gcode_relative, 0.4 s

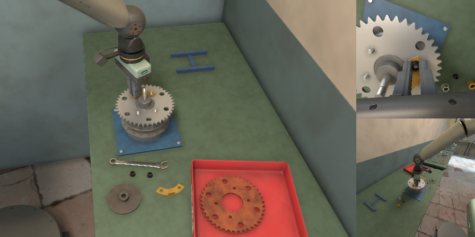R 553 55 123, 0 0 -100, -42 91 0, 11. Camera 487 -669 777, 18 66 -73, 97 -22 4

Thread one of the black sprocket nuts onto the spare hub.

G91 G1 X0.3 Y-0.2 Z-0.2 A0.0 B0.0 C-0.7 S0.3
